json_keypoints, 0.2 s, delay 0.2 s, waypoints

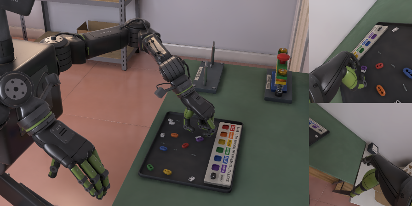R 384 -273 212, 0 0 -100, 100 0 0, 96, tips 15 -12 123, 21 106 124, 4 106 125, -13 107 122, -28 104 102. L 518 230 17, 3 0 -100, -98 22 -3, 15, tips 17 -26 106, 17 -68 108, 6 -43 74, -10 -41 66, -22 -39 59. Base. Camera 745 -843 789, -28 81 -52, 94 33 0
{"right": {"points": [383.0, -273.1, 331.5, 325.5, -273.5, 211.3, 441.5, -273.3, 211.8], "thumb": [14.9, -12.0, 123.1], "index": [21.1, 105.6, 124.2], "middle": [4.0, 106.3, 125.3], "ring": [-12.5, 106.7, 121.6], "little": [-28.1, 104.4, 102.2]}, "left": {"points": [514.0, 229.7, 136.8, 500.4, 233.7, 16.4, 534.7, 226.0, 17.4], "thumb": [16.7, -25.5, 106.4], "index": [17.0, -68.1, 108.1], "middle": [6.1, -43.3, 74.0], "ring": [-9.8, -40.6, 65.9], "little": [-21.7, -39.4, 59.2]}, "base": [0.0, 0.0, 0.000]}

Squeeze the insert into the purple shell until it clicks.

{"right": {"points": [384.3, -273.1, 331.2, 326.3, -273.5, 211.2, 442.3, -273.4, 211.2]}, "left": {"points": [515.9, 231.4, 133.9, 506.2, 241.4, 13.4, 532.3, 217.9, 14.5], "thumb": [16.6, -25.5, 106.4], "index": [16.9, -68.1, 108.0], "middle": [5.8, -43.6, 73.9], "ring": [-9.9, -40.7, 65.2], "little": [-21.6, -39.4, 59.3]}, "base": [-0.3, -0.4, 0.000]}
